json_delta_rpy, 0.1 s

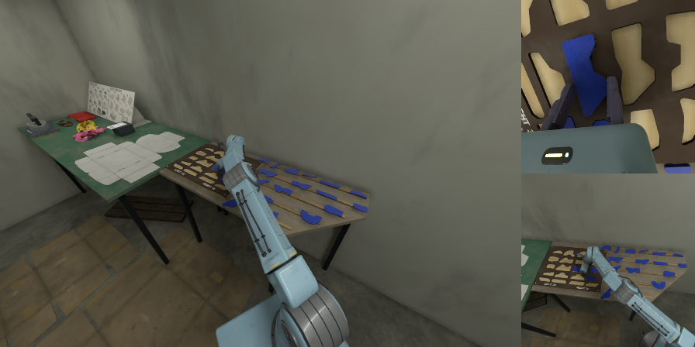R 849 -31 36, 43 26 -86, 52 -86 0, 49. Head -26 38. Camera 18 147 620, 71 -35 -62, -44 -90 0

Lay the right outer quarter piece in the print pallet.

{"arm": {"position": {"x": -0.1, "y": 0.0, "z": 1.8}, "grip": 0.65}}
